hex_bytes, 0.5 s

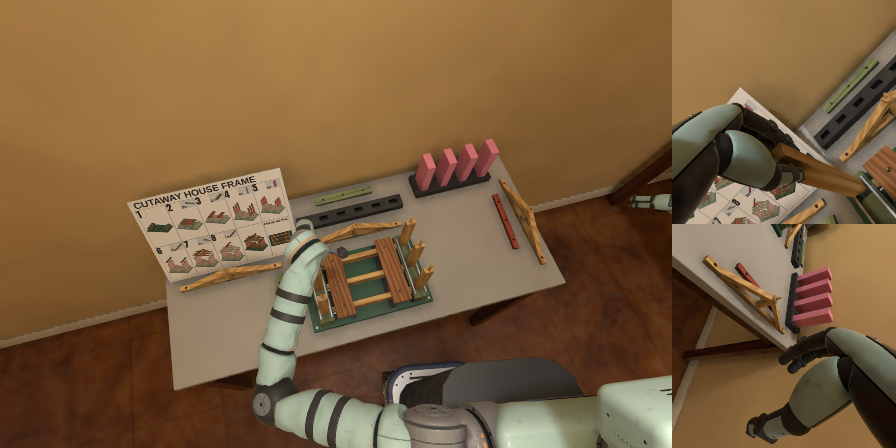R 855 980 500, 11 92 37, -96 1 28, 61, tips 13 3 104, 18 76 105, 3 76 105. L -85 907 372, -1 100 0, 24 0 -97, 9, tips 11 -30 105, 19 -50 105, 4 -51 106. Base. Camera 1175, -2 91 42, 100 2 0

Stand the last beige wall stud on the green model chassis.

8027FE7FD8008008003FE8008008008008008008008008008118108B88047CC71EFFF800800800800800800800800800800800800
